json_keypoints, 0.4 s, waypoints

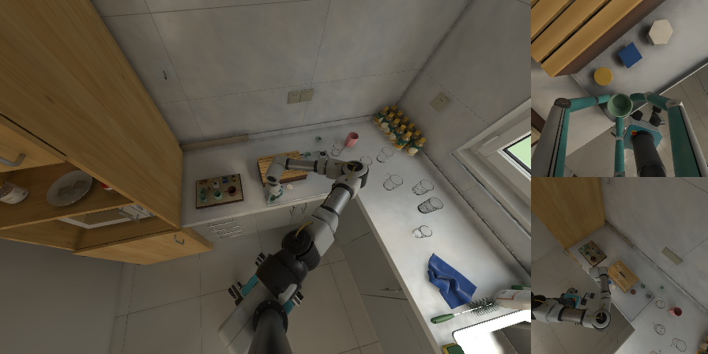R 345 -422 36, 0 0 -100, -98 18 0, 44, tips 0 -28 200, 25 15 200, -25 14 200. Base. Head -46 59. Camera 48 -60 1074, 36 -37 -86, -72 -70 0
{"arm": {"points": [345.5, -422.6, 156.1, 377.0, -428.1, 36.1, 313.7, -416.8, 36.1], "thumb": [0.0, -27.6, 199.9], "index": [25.0, 14.8, 199.6], "middle": [-25.1, 14.4, 199.7]}, "base": [0.0, 0.0, 0.000], "head": [-0.799, 1.026]}

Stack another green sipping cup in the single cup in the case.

{"arm": {"points": [352.2, -417.7, 181.6, 374.9, -421.7, 61.5, 329.2, -413.3, 61.6], "thumb": [0.0, -16.7, 196.9], "index": [11.6, 6.7, 195.7], "middle": [-12.2, 6.5, 195.8]}}
